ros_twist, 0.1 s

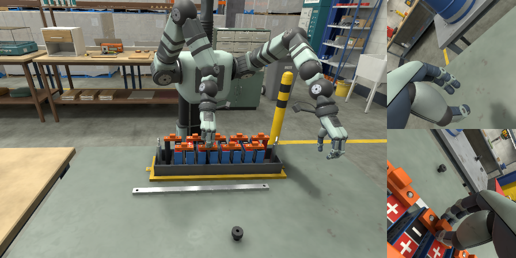R 454 -125 141, 3 -9 -100, 96 -27 5, 12, tips 11 25 105, 19 49 105, 6 49 106, -9 36 47. L 663 197 178, 1 0 -100, -100 0 -1, 28, tips 12 -19 104, 20 -59 106, 5 -59 105, -9 -33 55. Base. Camera 1094 -395 572, -84 28 -47, 31 95 2

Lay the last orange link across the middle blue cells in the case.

right_twist: {linear: {x: 0.003, y: -0.001, z: 0.016}, angular: {x: 0.00, y: 0.00, z: 0.00}}
right_gripper: {position: 0.013}
right_thumb: {thumb_x: -0.001, thumb_y: -0.019, thumb_z: 0.002}
right_index: {index_x: 0.001, index_y: 0.011, index_z: 0.002}
right_middle: {middle_x: 0.009, middle_y: 0.013, middle_z: 0.002}
right_ring: {ring_x: 0.000, ring_y: 0.000, ring_z: 0.000}
left_twist: {linear: {x: 0.000, y: 0.000, z: 0.000}, angular: {x: 0.00, y: 0.00, z: 0.00}}
left_gripper: {position: 0.028}
left_thumb: {thumb_x: 0.000, thumb_y: 0.000, thumb_z: 0.000}
left_index: {index_x: 0.000, index_y: 0.000, index_z: 0.000}
left_middle: {middle_x: 0.000, middle_y: 0.000, middle_z: 0.000}
left_ring: {ring_x: 0.000, ring_y: 0.000, ring_z: 0.000}
cmd_vel: {linear: {x: 0.000, y: 0.000}, angular: {z: 0.00}}
